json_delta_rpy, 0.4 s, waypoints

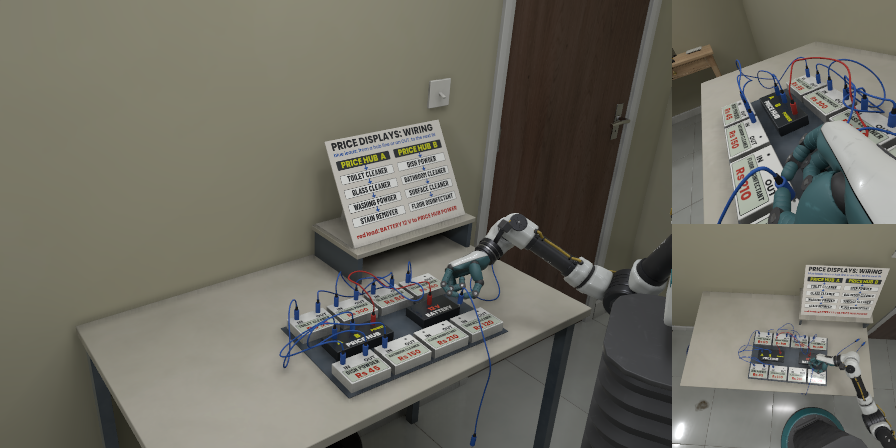R 491 -116 87, -24 73 -64, 94 34 4, 2, tips 17 35 107, 18 57 108, 7 45 62, -10 43 55, -22 42 50. Base. Camera 159 1202 899, 41 -81 -42, -89 -46 2

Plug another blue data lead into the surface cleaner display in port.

{"arm": {"position": {"x": 0.1, "y": 0.0, "z": 0.0}, "grip": 0.00, "thumb": {"thumb_x": 0.9, "thumb_y": 9.0, "thumb_z": -4.8}, "index": {"index_x": 1.7, "index_y": -8.3, "index_z": -5.1}, "middle": {"middle_x": 0.0, "middle_y": 0.0, "middle_z": -0.1}, "ring": {"ring_x": -0.2, "ring_y": 0.4, "ring_z": 0.5}, "little": {"little_x": 0.4, "little_y": 0.0, "little_z": 0.1}}}
